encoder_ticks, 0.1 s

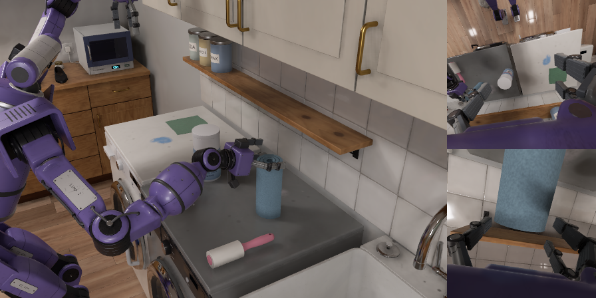R joints 39 66 1 102 -143 35 -150, 755 -401 210, 96 7 -26, -7 100 0, 118. L joints 167 62 -93 79 -46 115 -122, 480 91 557, 0 0 -100, 0 100 0, 128. Torso joints 420. Camera 61 -1403 880, 41 79 -47, 88 -47 -2
2487,2800,2065,3206,421,2444,336,118,3949,2754,994,2945,1520,3356,660,128,420

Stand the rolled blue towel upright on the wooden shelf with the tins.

2477,2784,2058,3198,404,2426,335,118,3949,2753,994,2944,1520,3356,660,128,420
